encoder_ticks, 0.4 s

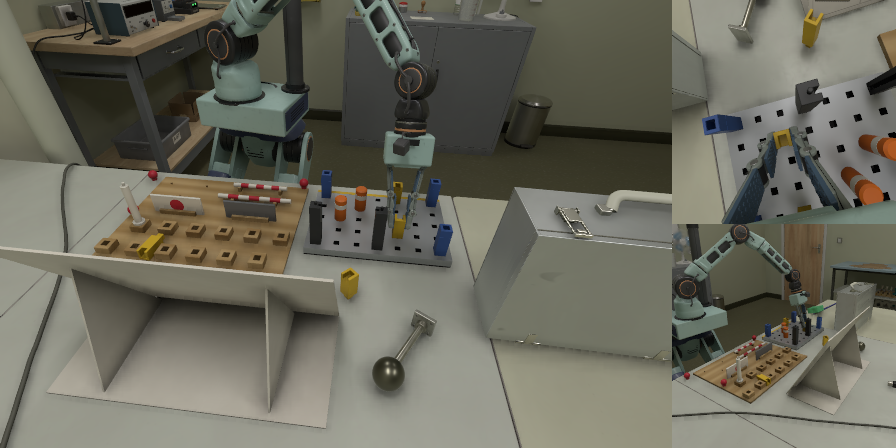R joints -75 46 -13 88 -9 36 65, 338 528 67, 30 6 -95, 15 -99 -2, 23. Torso joints 279. Base. Camera 961 534 533, -76 -18 -63, -26 97 3
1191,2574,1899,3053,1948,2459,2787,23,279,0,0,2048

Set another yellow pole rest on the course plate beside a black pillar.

1193,2575,1899,3055,1948,2456,2786,34,279,0,0,2048
